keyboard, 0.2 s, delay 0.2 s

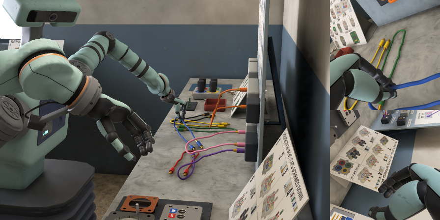R -50 272 691, 53 79 -31, 50 0 86, 27, tips 13 20 105, 18 59 106, 4 59 106. L 62 581 1854, 9 99 -6, -75 3 -66, 0, tips 13 -34 105, 19 -40 105, 4 -39 105. Base. Camera 659, 0 28 96, 100 2 0

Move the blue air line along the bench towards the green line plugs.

L> a6 f20 w8
